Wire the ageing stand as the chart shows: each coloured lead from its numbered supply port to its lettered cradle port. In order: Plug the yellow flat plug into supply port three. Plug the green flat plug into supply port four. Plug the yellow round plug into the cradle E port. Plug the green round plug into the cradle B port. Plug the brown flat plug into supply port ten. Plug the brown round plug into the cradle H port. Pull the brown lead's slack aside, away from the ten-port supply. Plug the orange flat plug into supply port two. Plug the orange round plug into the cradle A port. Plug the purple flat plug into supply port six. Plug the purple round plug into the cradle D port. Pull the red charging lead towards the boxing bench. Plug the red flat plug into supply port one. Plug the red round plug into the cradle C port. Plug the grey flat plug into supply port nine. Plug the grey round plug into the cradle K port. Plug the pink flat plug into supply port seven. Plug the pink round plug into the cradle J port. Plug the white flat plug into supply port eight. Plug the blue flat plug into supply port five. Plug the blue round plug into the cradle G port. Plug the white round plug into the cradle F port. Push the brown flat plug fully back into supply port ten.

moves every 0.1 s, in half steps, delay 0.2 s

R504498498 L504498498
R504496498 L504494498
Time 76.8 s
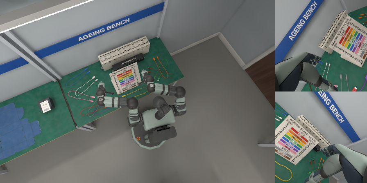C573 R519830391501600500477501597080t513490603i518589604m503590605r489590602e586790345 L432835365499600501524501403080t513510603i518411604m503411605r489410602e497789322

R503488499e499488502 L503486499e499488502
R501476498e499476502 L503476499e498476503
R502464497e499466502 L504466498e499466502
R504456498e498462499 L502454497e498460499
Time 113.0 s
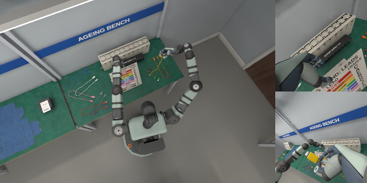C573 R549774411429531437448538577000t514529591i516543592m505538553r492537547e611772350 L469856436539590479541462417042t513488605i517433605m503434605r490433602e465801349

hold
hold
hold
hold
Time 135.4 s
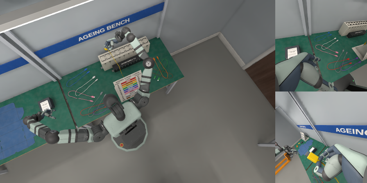C573 R440774422464531412420538546000t514529591i516543592m505538553r492537547e522772394 L327843305580560498539445426060t512511603i513412604m505463562r492466555e364778258

B508546531
B507539526
B506530520
B504521514
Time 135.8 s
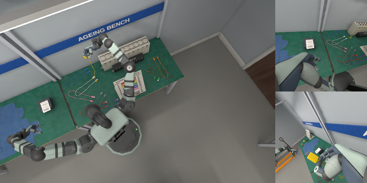C573 R401774402475532409415538537000t514529591i516543592m505538553r492537547e484772384 L303844273580560508547445431060t512511603i513412604m505463562r492466555e345778228

B502511508
hold
hold
hold
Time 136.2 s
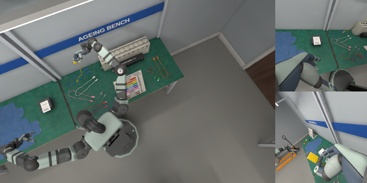C573 R390774395478532408414538533000t514529591i516543592m505538553r492537547e476772382 L297844263580559511550445433060t512511603i513412604m505463562r492466555e341778222

hold
hold
hold
hold
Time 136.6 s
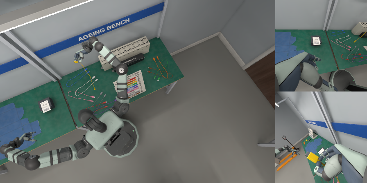C573 R392774396478531408414538533000t514529591i516543592m505538553r492537547e476772382 L298843264579560510550445433060t512511603i513412604m505463562r492466555e341779222

hold
hold
hold
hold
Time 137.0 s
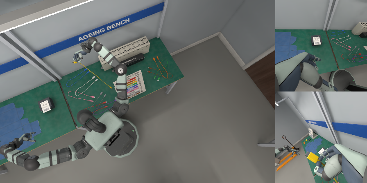C573 R391774395478531408414538533000t514529591i516543592m505538553r492537547e476772382 L298843263580560510550445433060t512511603i513412604m505463562r492466555e341779222

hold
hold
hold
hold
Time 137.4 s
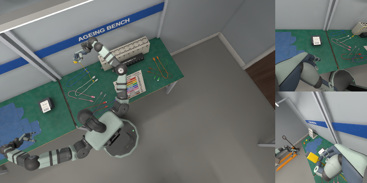C573 R391774396478531408414538533000t514529591i516543592m505538553r492537547e476772382 L298843263580560510550445433060t512511603i513412604m505463562r492466555e341779222

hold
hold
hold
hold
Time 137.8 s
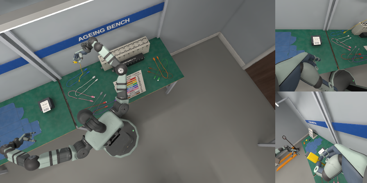C573 R391774396478531408414538533000t514529591i516543592m505538553r492537547e476772382 L298843263580560510550445433060t512511603i513412604m505463562r492466555e341779222

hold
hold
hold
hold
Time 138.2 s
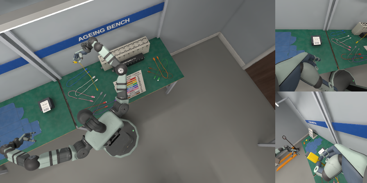C573 R391774396478531408414538533000t514529591i516543592m505538553r492537547e476772382 L298843263580560510550445433060t512511603i513412604m505463562r492466555e341779222

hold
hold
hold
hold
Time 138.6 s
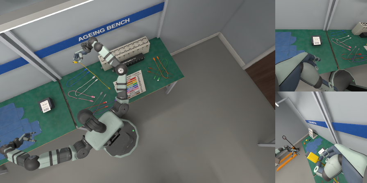C573 R391774396478531408414538533000t514529591i516543592m505538553r492537547e476772382 L298843263580560510550445433060t512511603i513412604m505463562r492466555e341779222

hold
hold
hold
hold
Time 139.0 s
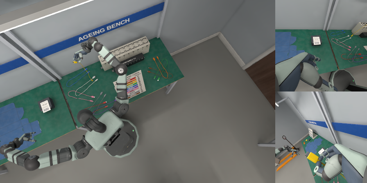C573 R391774396478531408414538533000t514529591i516543592m505538553r492537547e476772382 L298843263580560510550445433060t512511603i513412604m505463562r492466555e341779222

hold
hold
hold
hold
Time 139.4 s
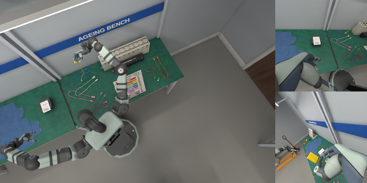C573 R391774396478531408414538533000t514529591i516543592m505538553r492537547e476772382 L298843263580560510550445433060t512511603i513412604m505463562r492466555e341779222

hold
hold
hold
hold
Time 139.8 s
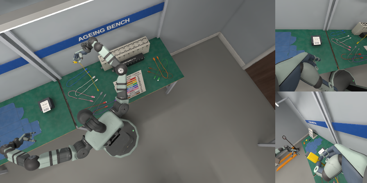C573 R391774396478531408414538533000t514529591i516543592m505538553r492537547e476772382 L298843263580560510550445433060t512511603i513412604m505463562r492466555e341779222

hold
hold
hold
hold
